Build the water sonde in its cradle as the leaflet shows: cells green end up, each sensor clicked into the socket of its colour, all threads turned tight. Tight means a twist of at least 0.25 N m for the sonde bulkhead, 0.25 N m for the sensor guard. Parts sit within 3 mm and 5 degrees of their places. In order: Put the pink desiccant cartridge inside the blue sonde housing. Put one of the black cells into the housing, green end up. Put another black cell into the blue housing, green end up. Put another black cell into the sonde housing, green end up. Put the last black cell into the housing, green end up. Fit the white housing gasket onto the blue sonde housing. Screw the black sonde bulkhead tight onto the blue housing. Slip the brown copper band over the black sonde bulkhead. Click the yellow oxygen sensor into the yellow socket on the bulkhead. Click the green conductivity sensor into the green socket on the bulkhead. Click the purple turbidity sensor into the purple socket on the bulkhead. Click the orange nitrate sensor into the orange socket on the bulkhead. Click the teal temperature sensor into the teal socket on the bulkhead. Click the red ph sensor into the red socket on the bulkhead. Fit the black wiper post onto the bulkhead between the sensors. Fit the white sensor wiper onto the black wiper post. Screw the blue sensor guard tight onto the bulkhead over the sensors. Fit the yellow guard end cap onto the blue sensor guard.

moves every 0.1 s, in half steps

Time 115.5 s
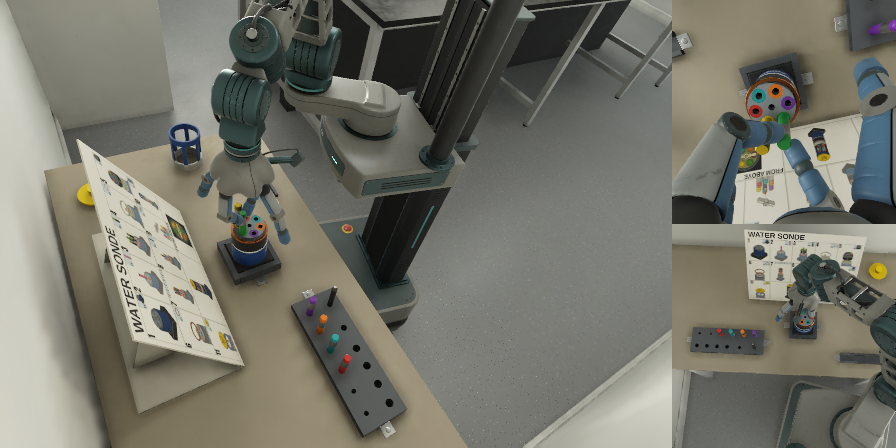C549 R480658387500600499451499413007t500487655i598500655m500513656r403500656e498559449

R501524503
hold
hold
R499512502503498499500t500514492m500477486
R499502502t500499500m500499500
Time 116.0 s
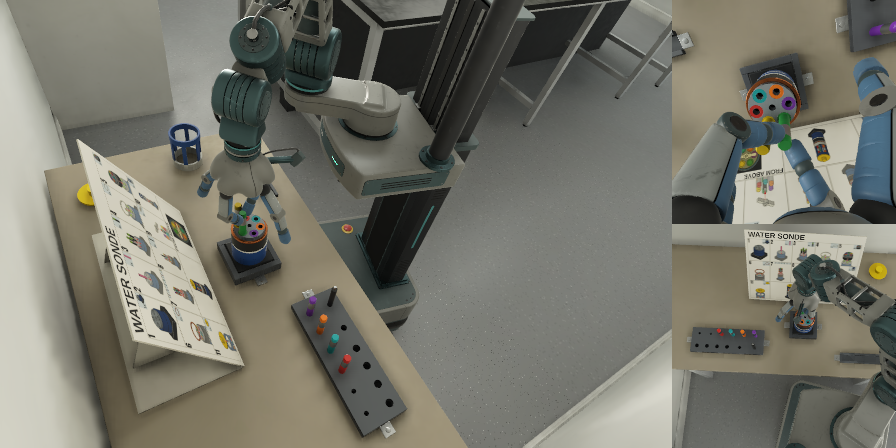C549 R480658388500600500452500413008t500488655i598500655m500514656r403500656e498560449

R500502500t500498500m500502500
R500498500t500496500m500504500
R500474500t500496500m500504500
R504446498t500497500m500503499
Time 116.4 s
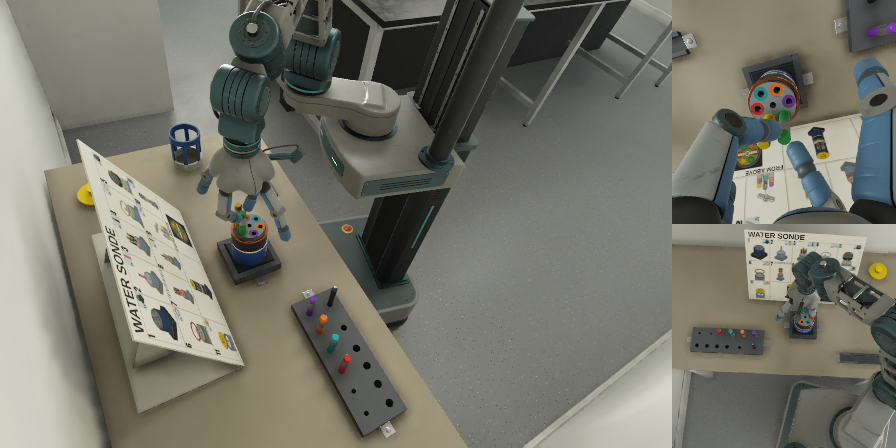C549 R480654387500600501451500413016t500483655i598500655m500518657r403500656e498559450

R523440484t500498501i508500496m500503500r492500496
R547452464500498500500t500497501i517500490m500503500r483500490
R575480439t500497501i518500489m500503501r482500490
R598508423500498500500t500497501i517500488r483500489
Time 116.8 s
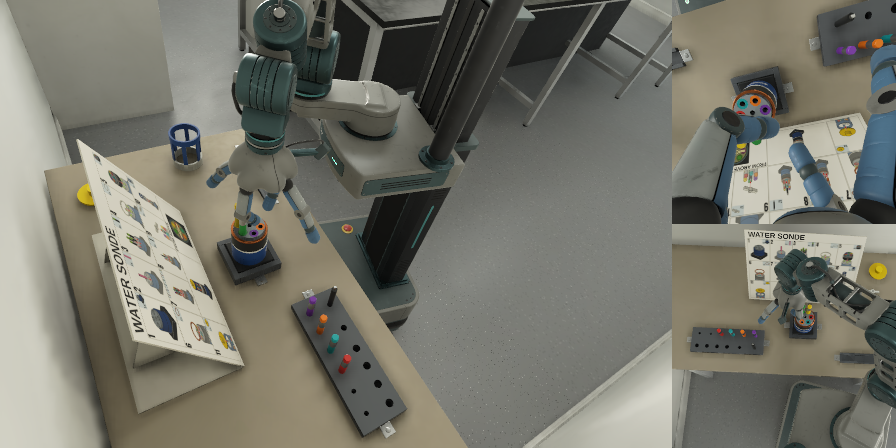C549 R493646378500600500452500412023t500480657i613500647m500521657r387500647e502558447

R606532418500496500500t500498501i511500492r487500490
R603552422i508500493
R591574430500498500500i505500496r495500495
R577592440t500499500m500501500e532546418
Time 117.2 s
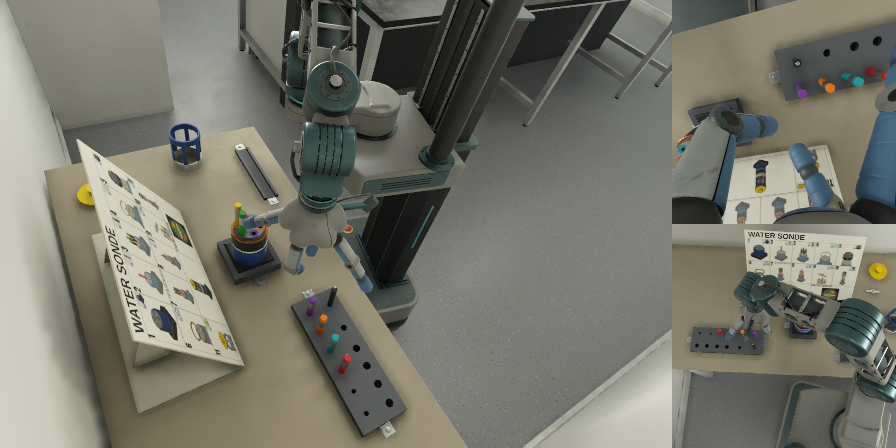C549 R514659362499600501454501411025t500478657i623500639m500522657r377500640e509563429

R548608462498498499500r498500498
R523612484i501500499
R507594497
R500568500498498499500
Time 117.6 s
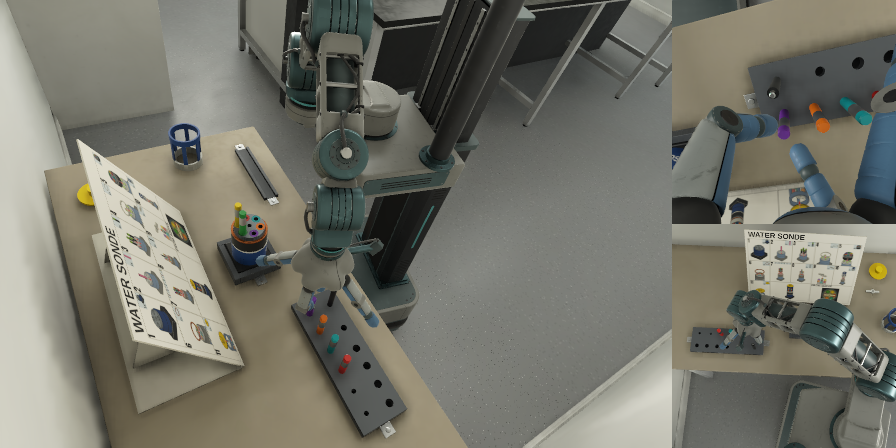C549 R519681358500600501455501411026t500477657i624500638m500522657r376500638e513572417

R496534502
R497510501
hold
R499500502
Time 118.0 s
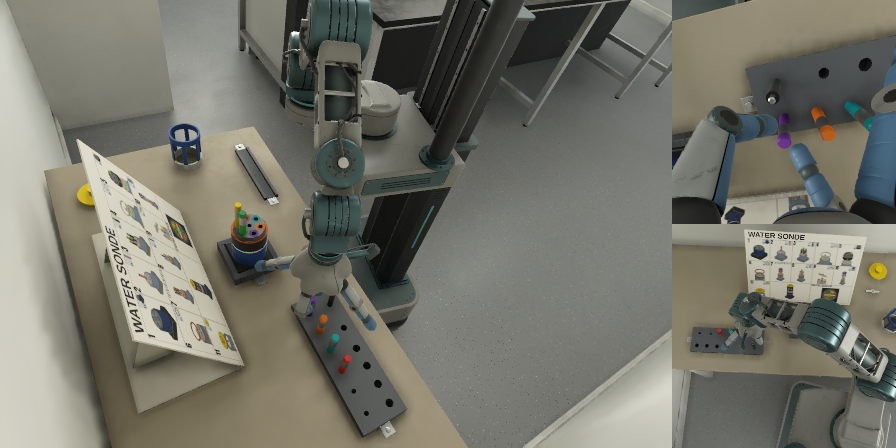C549 R519683358500600501455501411026t500477657i624500638m500522657r376500638e513574415

hold
hold
Rt500505500m500496500
hold
R498500499m500496500
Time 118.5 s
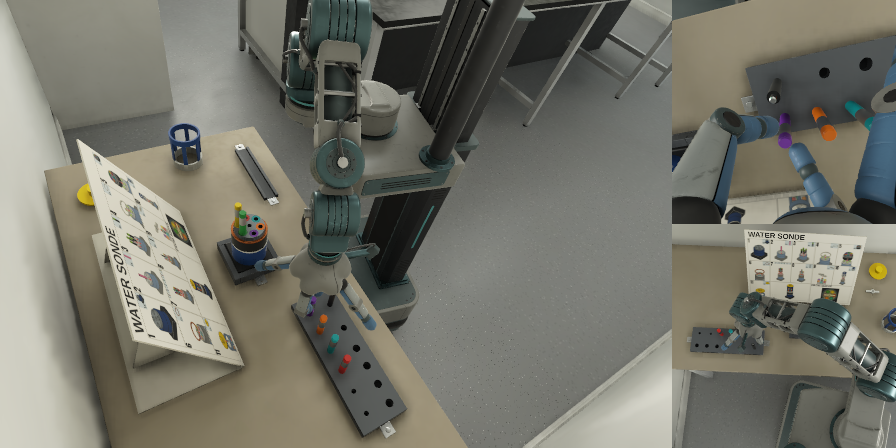C549 R519683358500600501455501411021t500481657i624500638m500520657r376500638e513574415

Rt500505500m500496500
Rt500505500m500496500
Rt500505500m500496500
Rt500505500m500496500
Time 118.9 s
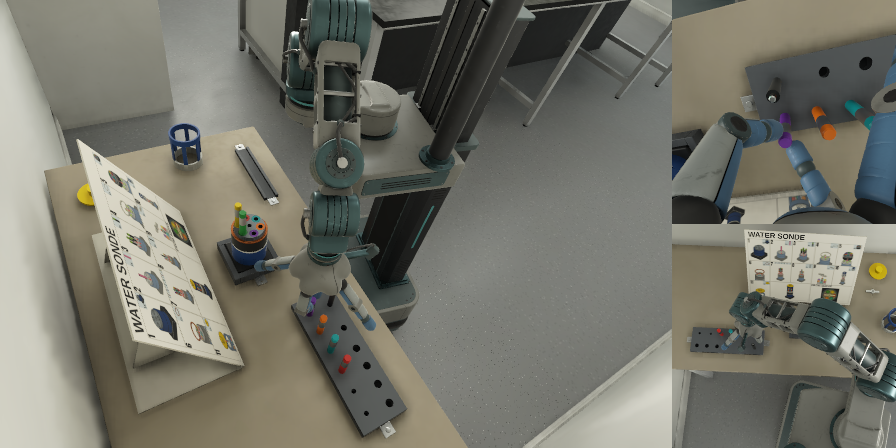C549 R519683358500600501455501410012t500486658i624500638m500517658r376500638e513574415

Rt500504498i499500501m500494497r501500500
Rt500510493i497500503m500483490r503500503
R500500500t500517489i493500506m500473482r507500506
R500484500t500518488i493500506m500472481
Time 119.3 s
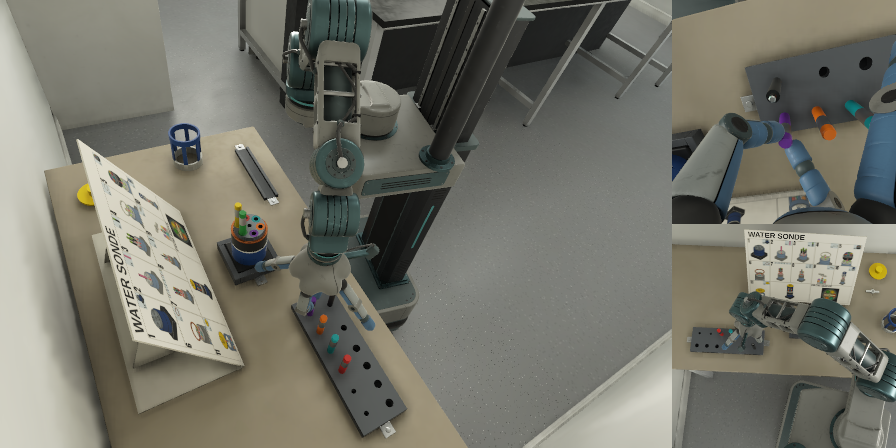C549 R519683358500600501455501411009t500487656i622500640m500515657r378500640e513574415

R500460500i493500506m500473482r507500505
R492436509500488500500t500517490i493500505r507500505
R475418524500470500500i493500505r507500505
R455412540500454500500i493500505r507500505
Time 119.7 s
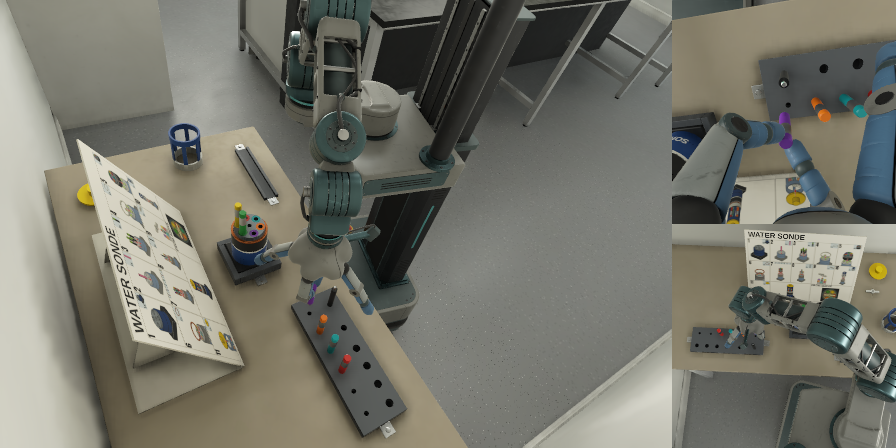C549 R516671360500600500465500406008t500488656i613500647m500515656r387500647e511568422

R441414555500440500500i493500505r507500505
R431420562501434498500i493500505r507500505
R425426568503432499500i496500503r507500504
R421438570502434501500i499500500r506500503
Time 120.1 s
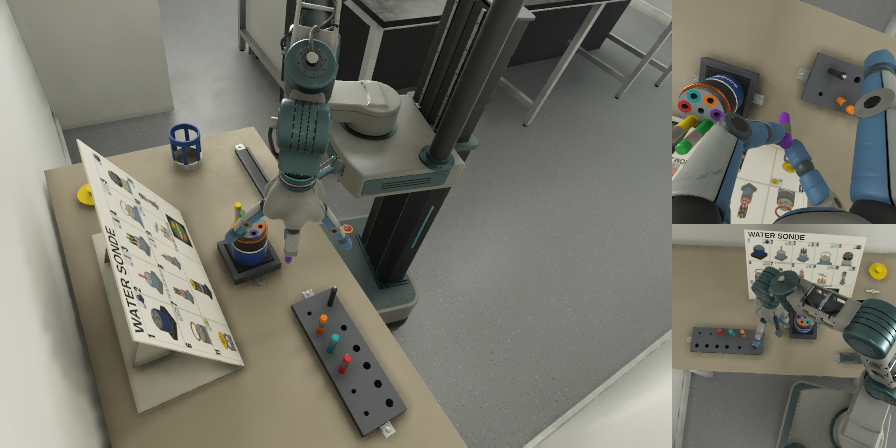C549 R502653373500600500511500401008t500488656i606500652m500515656r395500652e505560440

R425450568502440501500i503500498r503500502
R435472560502452501500m500473482r504500502
R449498546502464501500
R467520529502478501500r501500500
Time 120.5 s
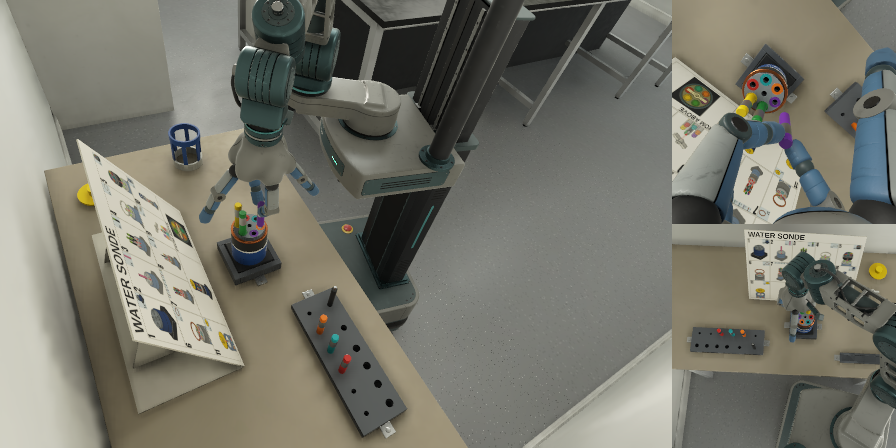C549 R488647386500600500547500412008t500488656i608500651m500515656r400500655e501557452

R485536512502490501500r501500500
R496534502r502500501
R500518500500500500500
hold
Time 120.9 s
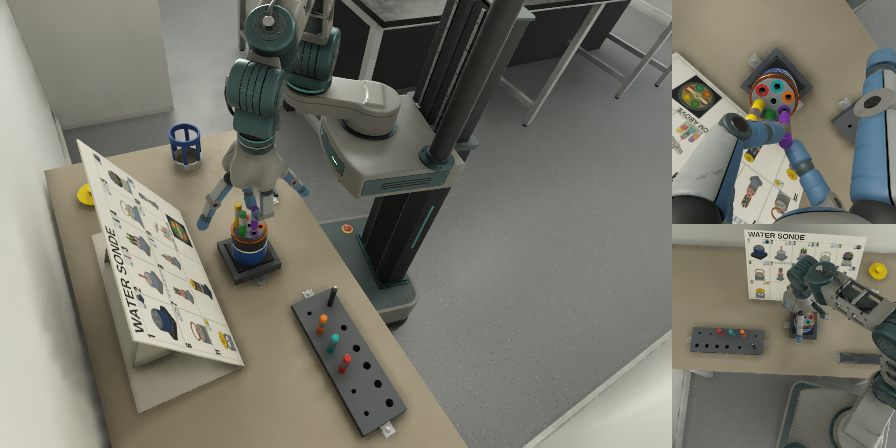C549 R486653387500600500551501414008t500488656i609500651m500515656r401500655e500557451

hold
hold
R500502500
R500506500
R500510500
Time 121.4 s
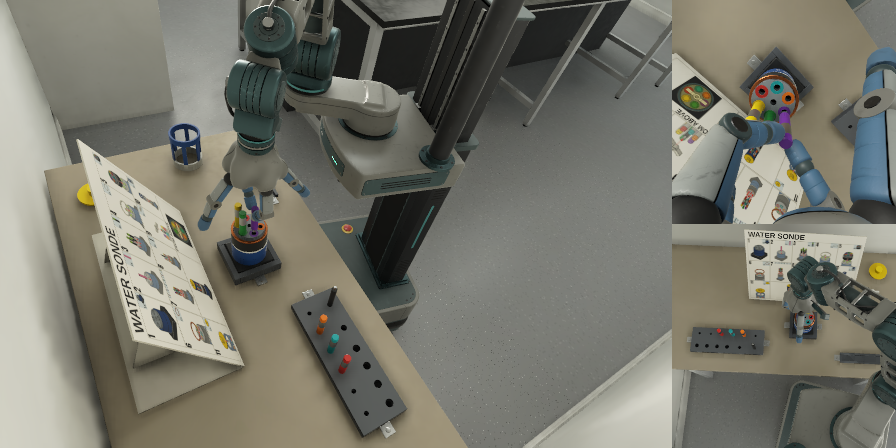C549 R486653387500600500551500414008t500488656i609500651m500515656r402500656e500558451

R500512500
R500510500
R500510500
R499510502
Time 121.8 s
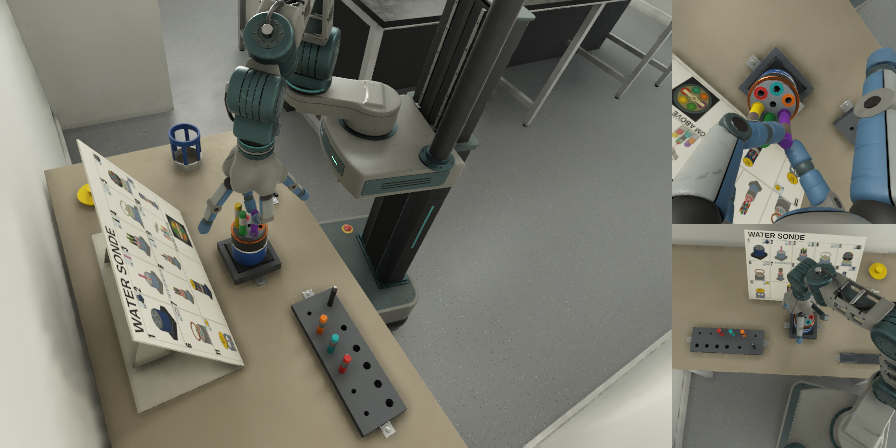C549 R486656387500600500551500414008t500488656i609500651m500515656r402500656e500558450

R498508503
hold
hold
Rt500518489i501500499m500470479
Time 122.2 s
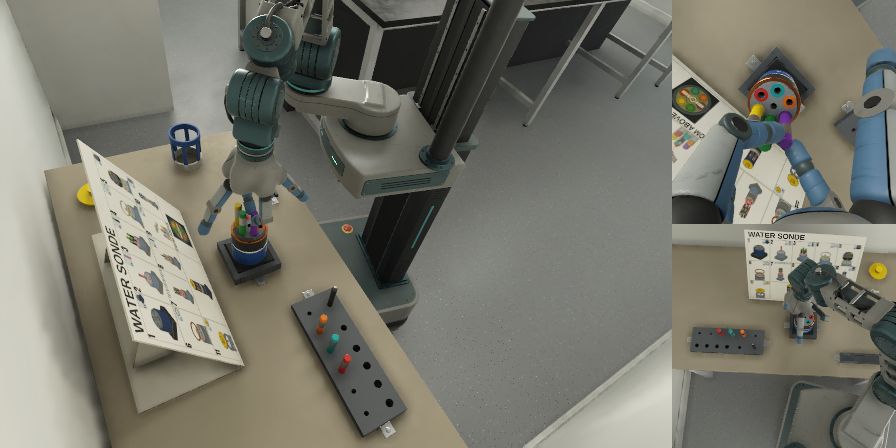C549 R486657388500600500551500414008t500488656i609500651m500514656r402500656e500558450

R500502500t500525483m500461468
Rt500526482m500460466
R500506500
R500510500
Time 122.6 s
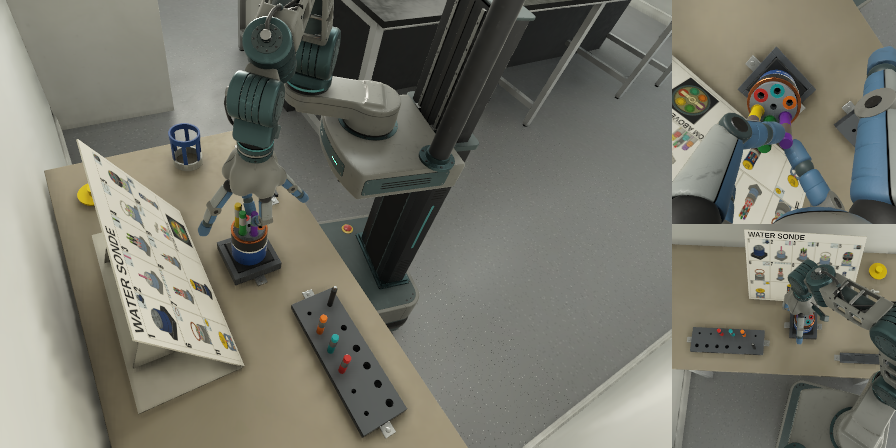C549 R486658387500600500551500414007t500488656i609500650m500514656r402500656e500558450

R500512500
R499516502
R499520502
R501524503t500526481m500461468r501500500
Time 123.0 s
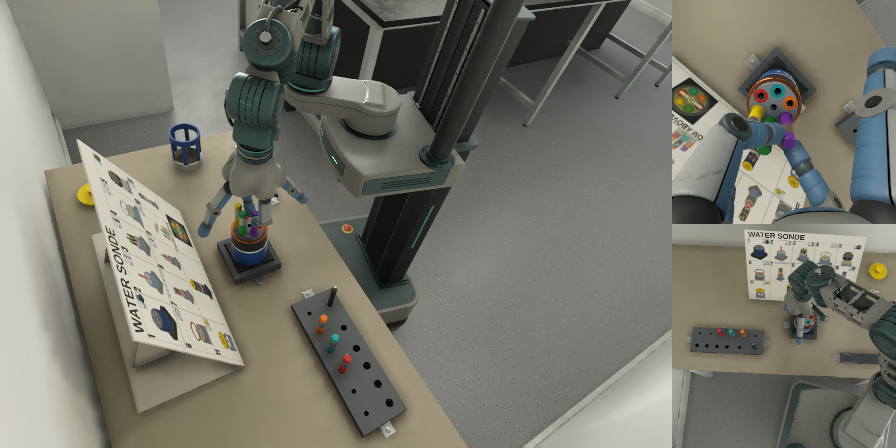C549 R485659387500600500551500414005t500489655i609500650m500513655r402500656e500559449

R502522501
hold
hold
R504518505503498499500
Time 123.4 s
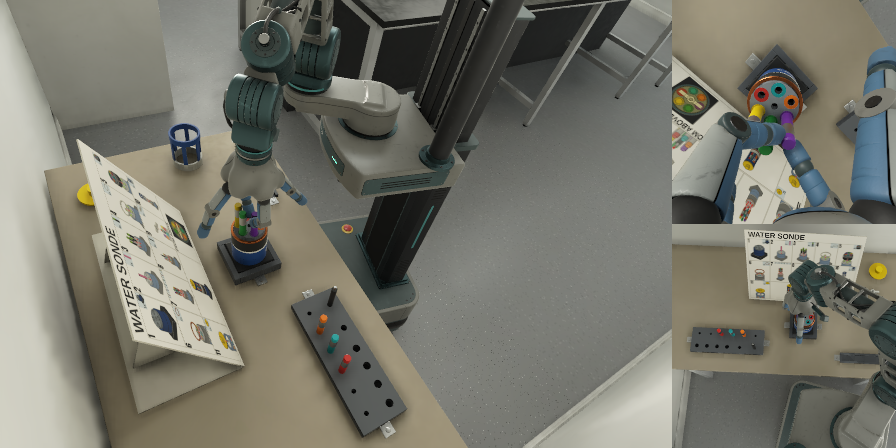C549 R485659387500600499550500414005t500489654i609500650m500513655r403500656e499559449

hold
hold
hold
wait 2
R504510505t500513492m500479487
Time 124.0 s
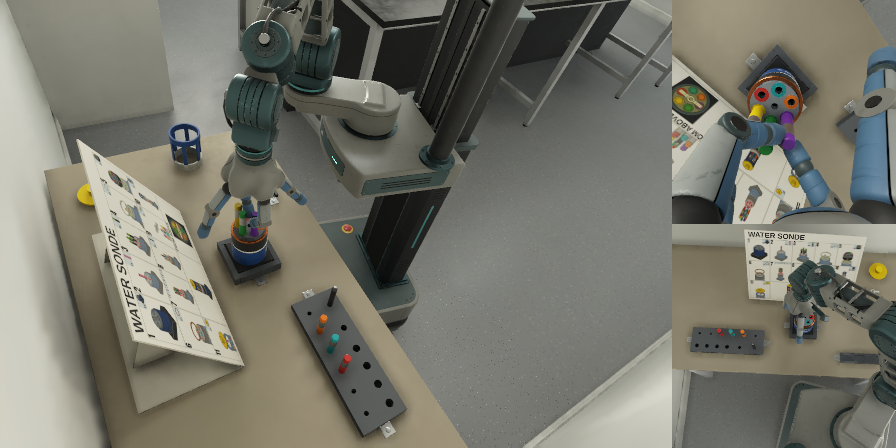C549 R485659387500600499551500414005t500489654i609500650m500513655r403500656e499559449

R505502503t500501500m500499500
R505502503t500498500m500502500
R502498504t500496500m500504500
R501474503
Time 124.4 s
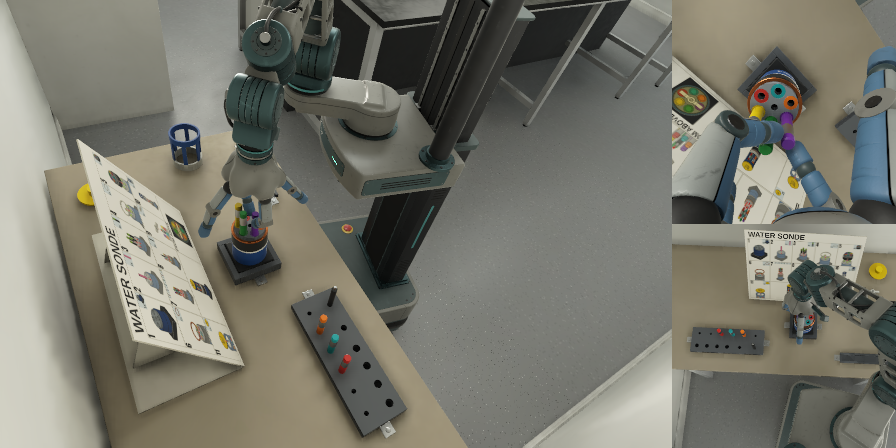C549 R485658388500600501551501414013t500486655i609500650m500517656r403500656e500559449

R504448498
R518448483500506500500
R536468464500512500500t500497501i507500495m500502501r487500493e510506485
R560500437500522500500t500495502m500504502r482500490
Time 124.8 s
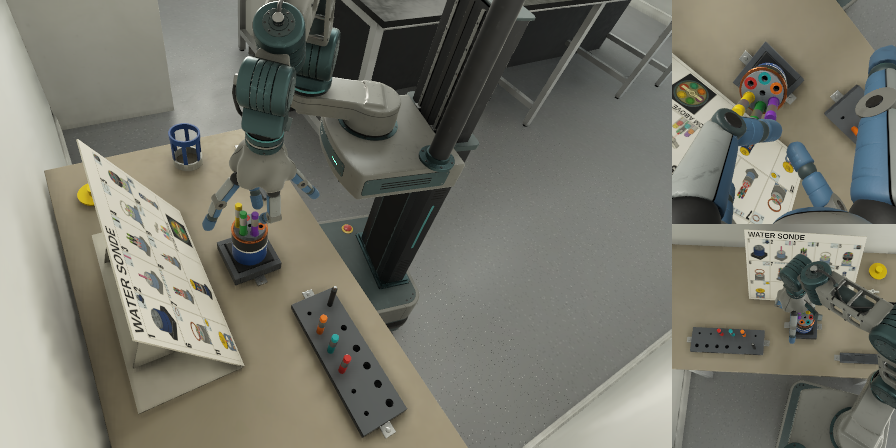C549 R491649382500600500545500411016t500483655i612500648m500518656r398500654e501558450

R581526416500530500500t500495502r480500488
R590548406500534500500t500496502i506500495r484500489
R590560408500538500500i506500495m500502501r489500491
R586568415498538499500i506500495r493500494
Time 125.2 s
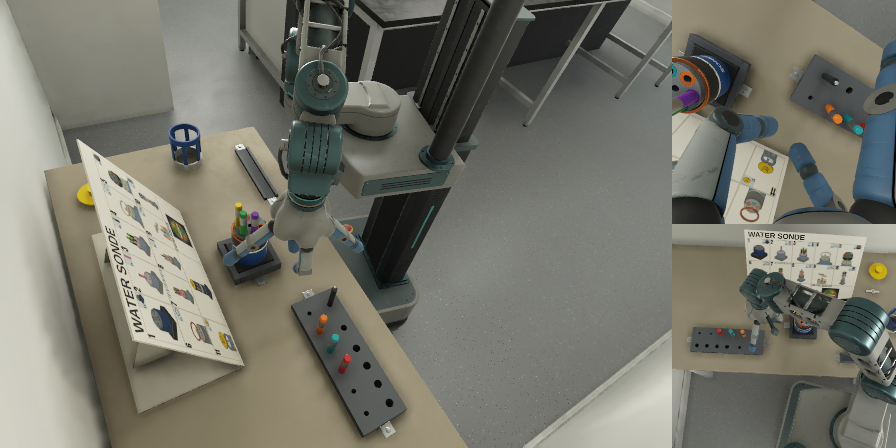C549 R510660363500600501520501402024t500478657i619500643m500521657r379500641e507564431

R581576416498536499500t500499500i505500495r496500496
R568584428498532499500i504500496m500501500
R555584445497526501500
R530574469497516501500r499500499
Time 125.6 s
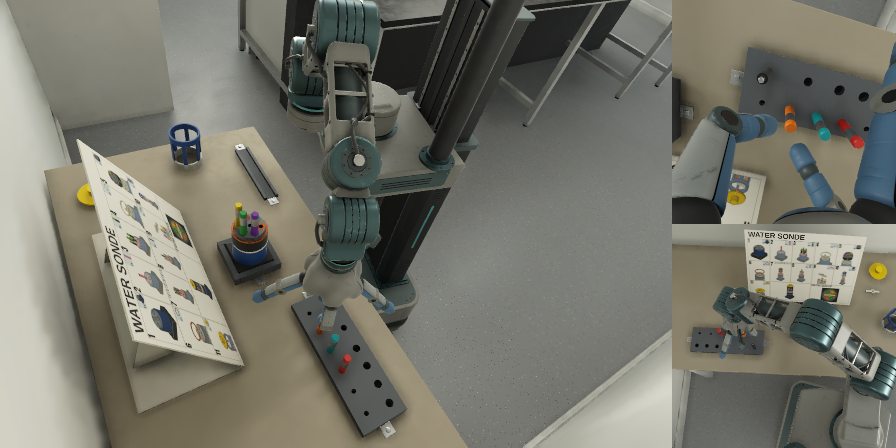C549 R524677349500600501499501400026t500478657i623500639m500522657r377500638e516574411

R509558489
R498532499
hold
R499500502
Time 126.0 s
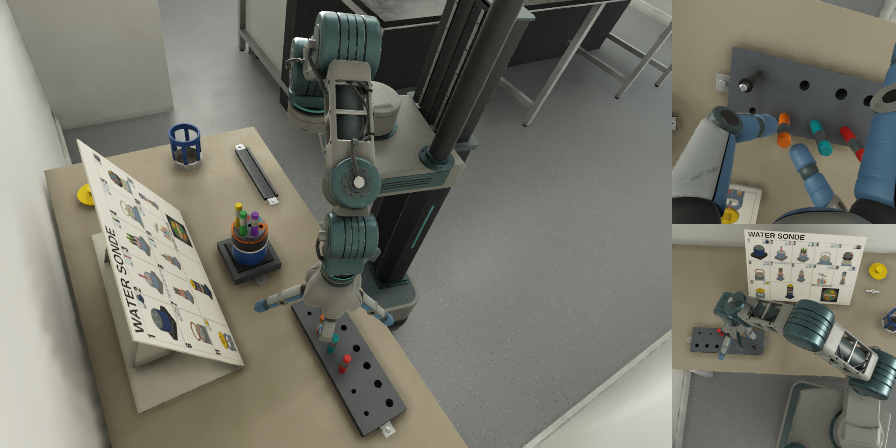C549 R525683349500600501497501400026t500478657i624500638m500522657r376500638e517578408

hold
Rt500505500m500495500
hold
R498502499t500505500
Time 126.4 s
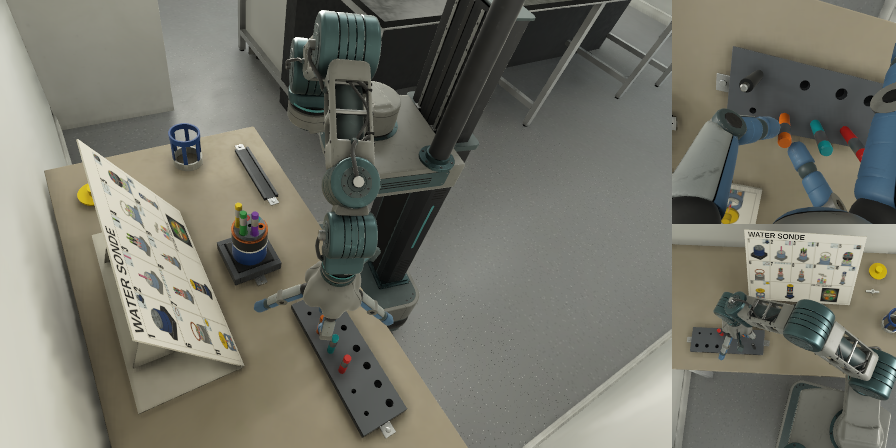C549 R525683349500600500497500400018t500482657i624500638m500519657r376500638e517578408

Rt500505500m500495500
R500500500t500505500m500495500
Rt500505500m500495500
Rt500501499m500498499
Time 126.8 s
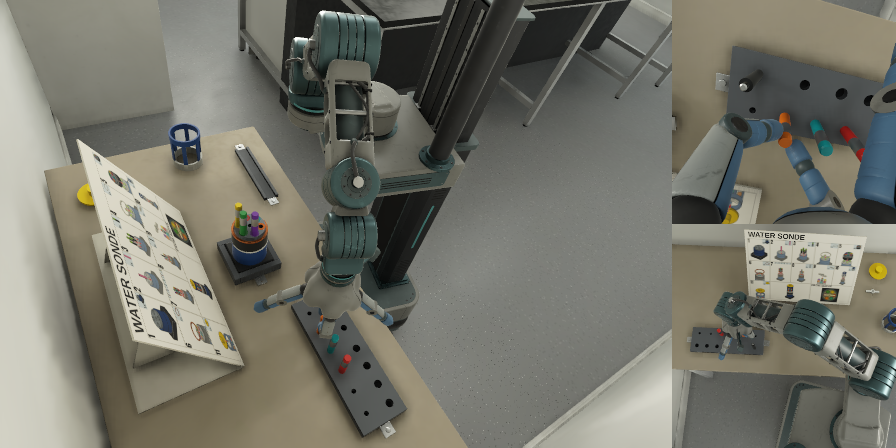C549 R524683349500600500497500400012t500486658i624500638m500516658r376500638e517578408

Rt500507496i499500501m500488493r503500503
Rt500514491i495500504m500477485r506500506
Rt500519488i493500506m500471480r507500506
R500496500i493500506m500473482r507500506
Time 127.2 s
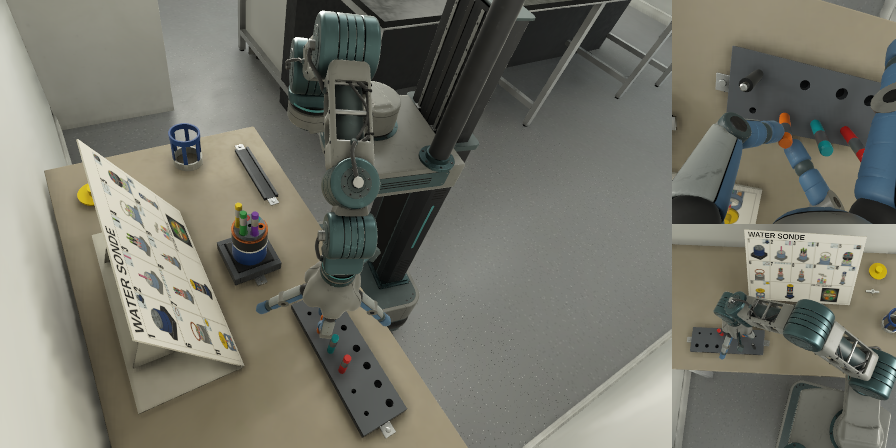C549 R524683349500600500497500400008t500487656i619500643m500514657r381500643e517578408

R500474500i493500505r507500505
R499450504500504500500t500517490i493500505r507500505
R498434525500520500500t500512494i493500505m500480488r507500505
R497426548500538500500t500506497i493500505m500488494r507500505
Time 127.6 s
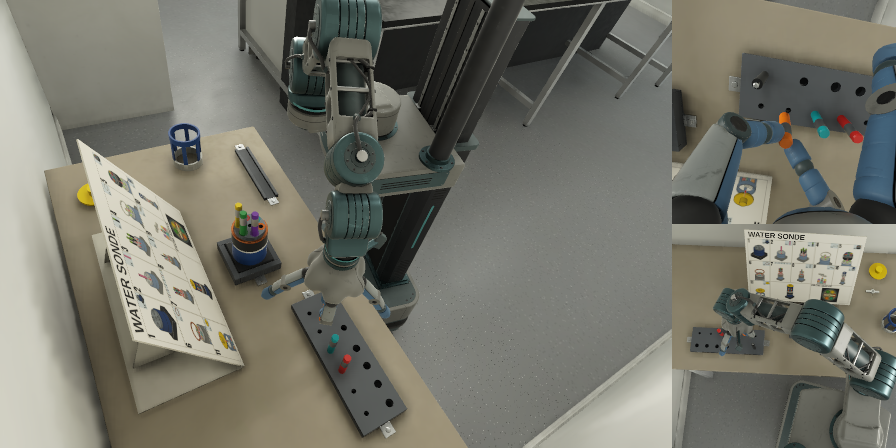C549 R524674350500600500491500400008t500487656i612500648m500514657r388500648e516573413

R494424572500554500500t500508497i493500505m500486493r507500505e486450584
R486424591502566501500t500510495i493500504m500483491r506500504
R475428598503572499500t500513493m500480488r502500501
R463432598501576498500t500514492i498500501m500478486r499500499
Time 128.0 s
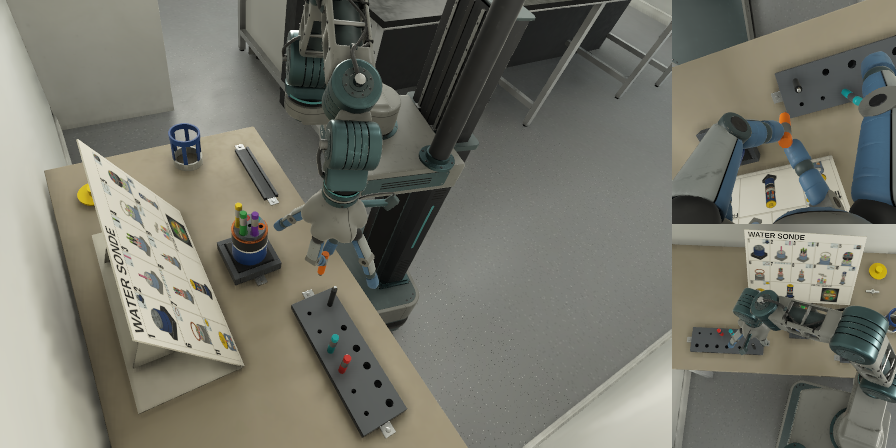C549 R520656371500600500442500419009t500487657i604500653m500514657r395500653e512561433

R444438590501580498500t500516491i497500502m500475484r499500499
R427446584503580499500t500517490i496500502m500473482r502500501
R409458570503576499500i497500501r504500502
R399474556503572499500i499500500
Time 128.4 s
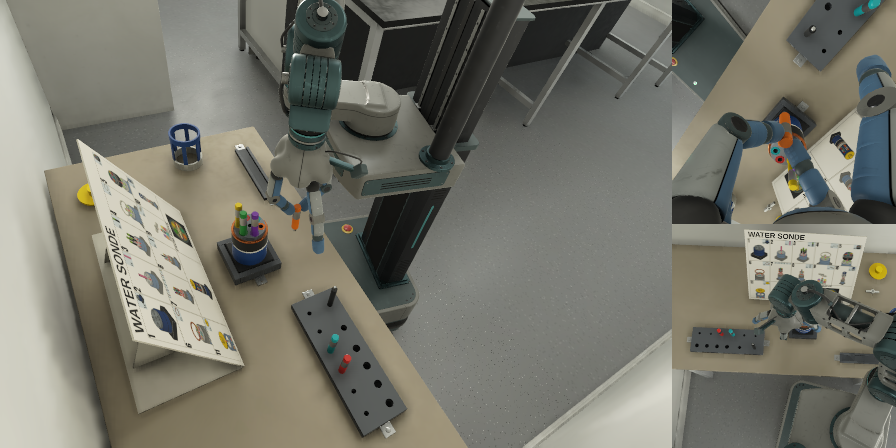C549 R503645387500600500407500464008t500487656i600500655m500514657r396500653e506555453

R405498541502562501500i498500501m500473482r503500502
R420522527502548501500i497500501r503500502
R451536513502534501500
R478540505502520501500r500500499
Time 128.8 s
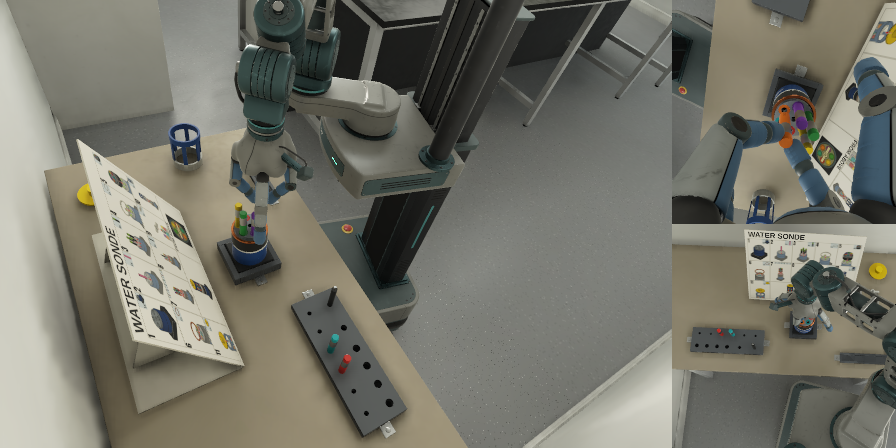C549 R489650392500600501400500497008t500487656i598500656m500514657r399500655e502555457

R494526501
R499508502500502500500t500515492m500476485r499500499
Rt500513493i499500501m500478487r504500502
Rt500507497i498500501m500487493r506500503
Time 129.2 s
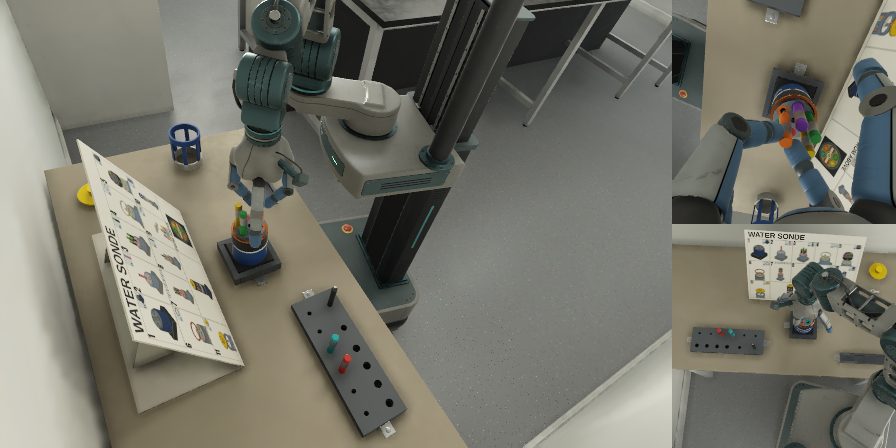C549 R488653392500600501400500499008t500487656i597500656m500514657r400500655e501556455

R501500498i499500501r505500502
R502504501m500488493r502500501
R502508504i501500500
R502510504
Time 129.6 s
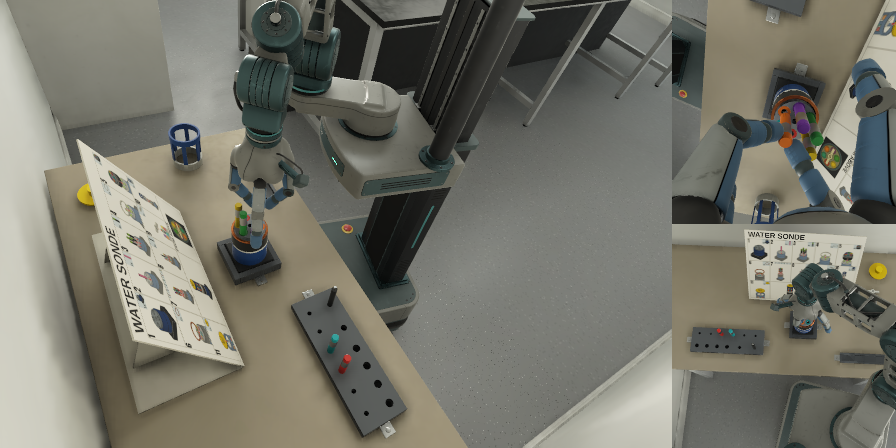C549 R489654393500600501400500499009t500486657i597500656m500514657r403500656e501556455

R502512501
R500512500
R502512501
R500500500t500510495i500500499m500485492r499500499
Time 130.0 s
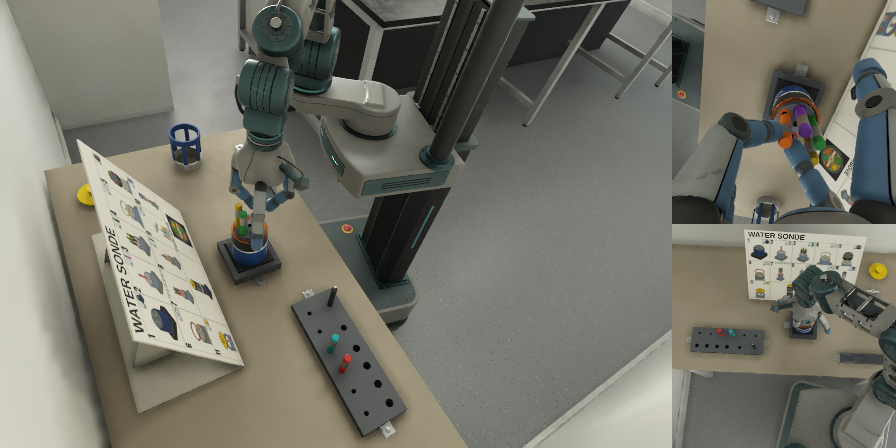C549 R489655393500600501400500498009t500486657i597500656m500514656r403500656e501556455

R497498501t500511494m500484491
hold
hold
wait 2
R500502500t500507496i499500501m500488494r501500501
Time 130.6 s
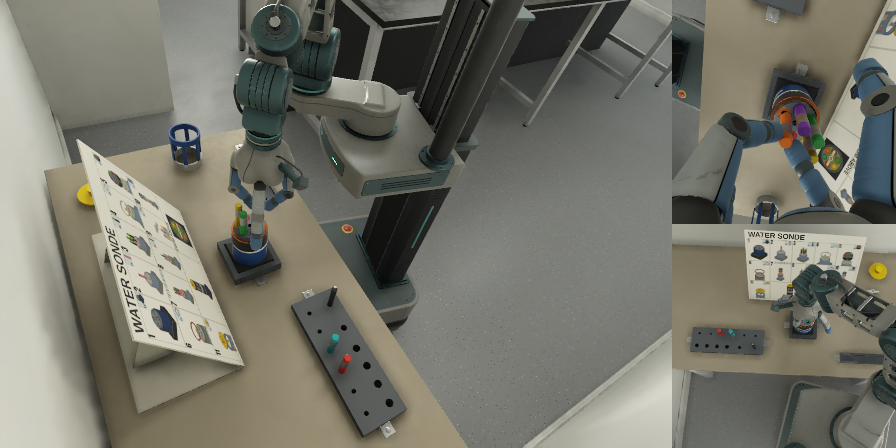C549 R489655393500600501400500499009t500487657i597500655m500514656r402500655e501556455

R500506500
R502510501i500500501
R500500500t500511495i501500500m500483491
Rt500512494m500481490
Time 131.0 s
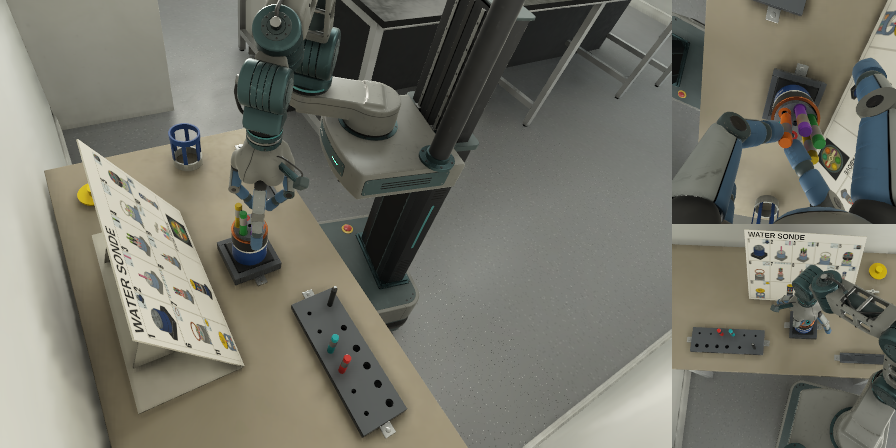C549 R489655393500600501400500499009t500486656i597500656m500514656r403500656e501556455

hold
Rm500481489
hold
hold
R500490500t500513493m500480488
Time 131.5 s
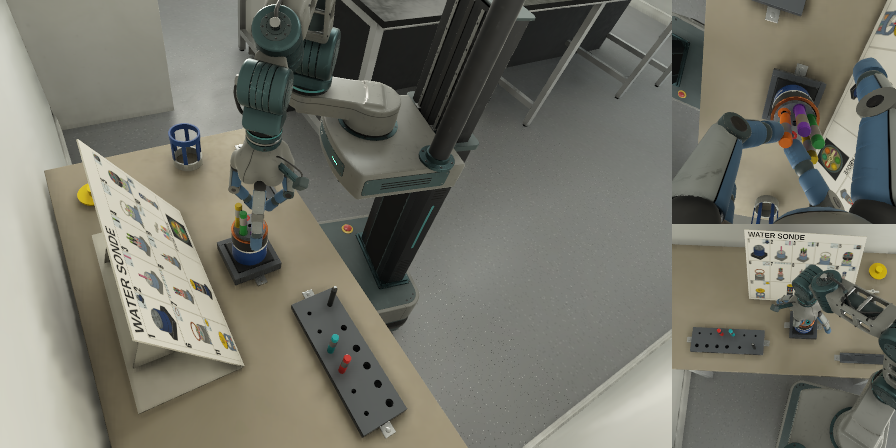C549 R489655393500600501400500499008t500487656i598500656m500514656r403500656e501556455

R500480500t500515492m500477486
R500482500t500510495i499500500m500485492
Rt500507496m500488494
hold
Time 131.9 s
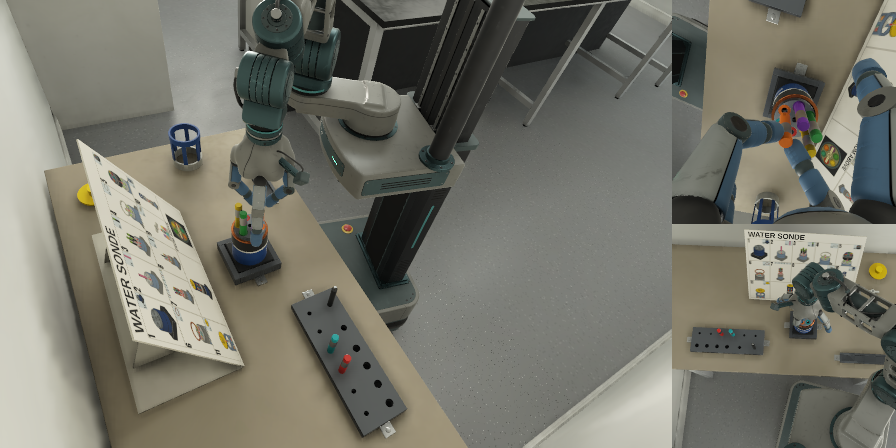C549 R489652393500600501400500499009t500486656i597500656m500514657r403500656e502555456

hold
R500502500
R502506501
R502510501
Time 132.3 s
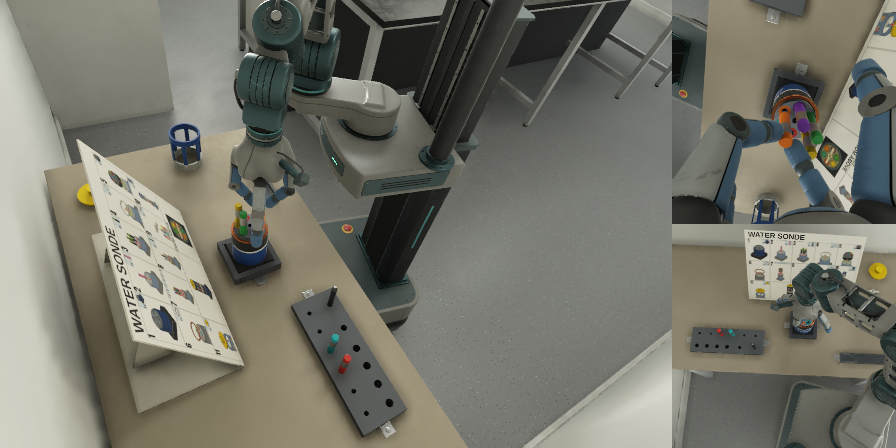C549 R489653393500600501400500499009t500486656i597500656m500514657r403500656e502556456

R502512501
R502512501
R500512500
R499510502
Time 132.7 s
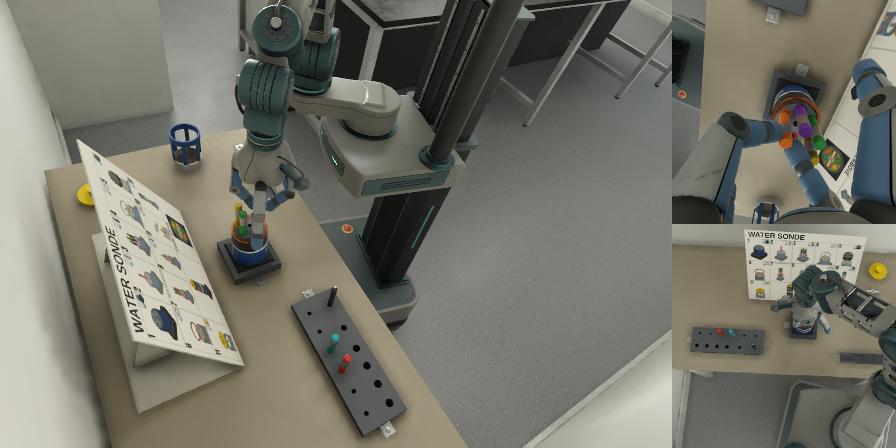C549 R489655393500600501400500499009t500487656i596500656m500514657r403500656e501556455

R500500500t500509496i501500500m500485492
Rt500510495m500483490
hold
hold
hold
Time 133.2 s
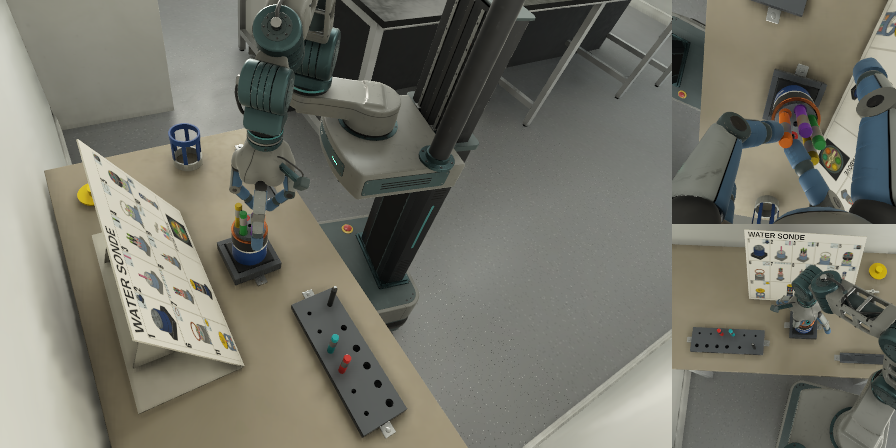C549 R489655393500600501400500499009t500486656i598500656m500514656r403500656e501556455

hold
R499488502t500508496i499500500m500486492
R499480502t500507497m500488494
R500484500
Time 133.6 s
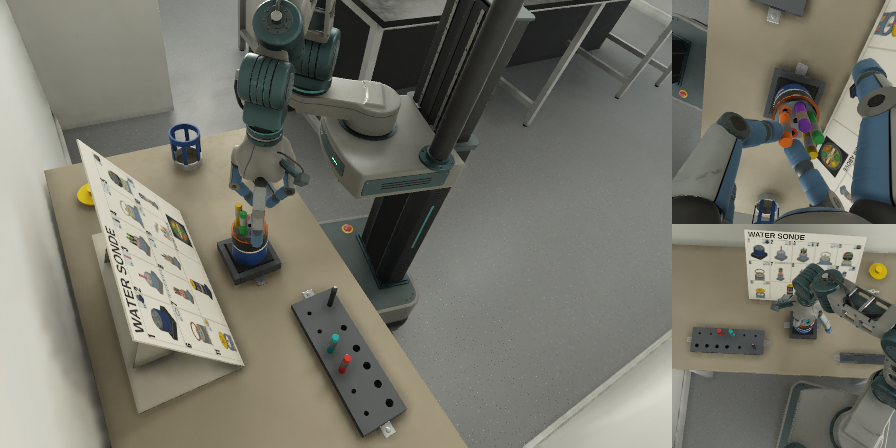C549 R489653393500600501400500499009t500486657i597500656m500514657r403500656e502555456

hold
hold
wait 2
R500504500
R500510500
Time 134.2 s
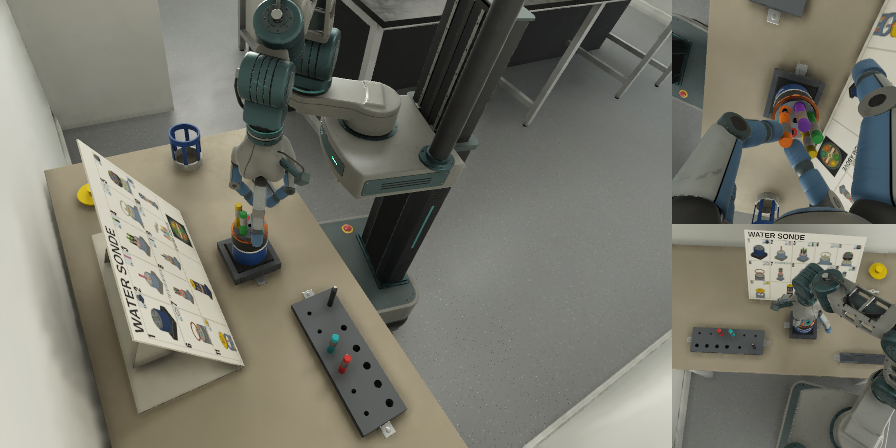C549 R489652393500600501400500499009t500486657i597500656m500514657r403500656e502555456

R500512500
R500510500
R500510500
R499512502
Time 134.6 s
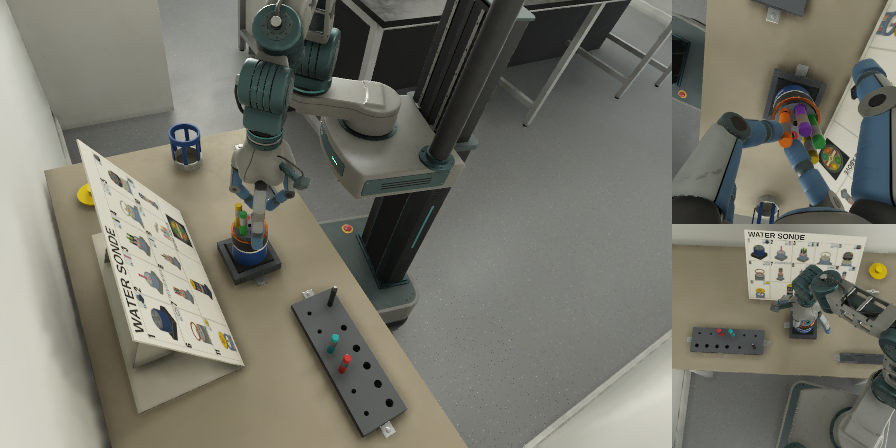C549 R489655393500600501400500499009t500486657i597500656m500514657r403500656e501556455

R499512502
R499508502
hold
R502500501
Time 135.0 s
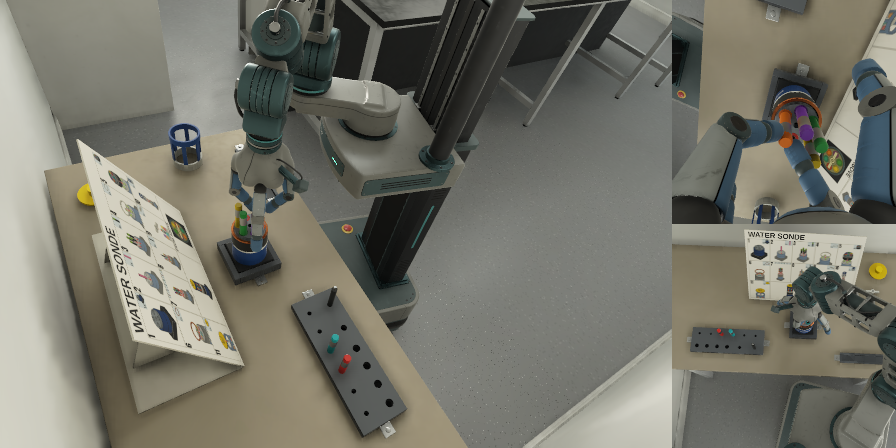C549 R489657393500600501400500499009t500486657i597500656m500514657r403500656e501556454

hold
hold
R500500500t500512494i501500499m500482490r499500499
R500502500t500513493i501500500m500480488
